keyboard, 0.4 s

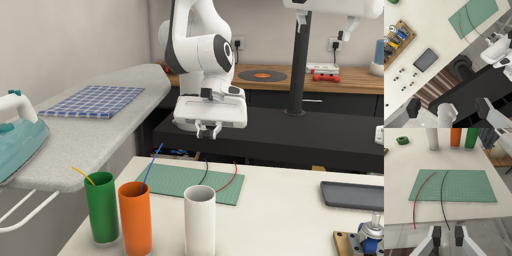R 34 365 849, -20 60 -77, -97 0 25, 20. L 262 87 721, -9 100 1, -59 -6 80, 80. Camera 1233, -1 38 93, 100 1 0

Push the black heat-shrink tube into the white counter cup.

R> d3 f13 w10 q3
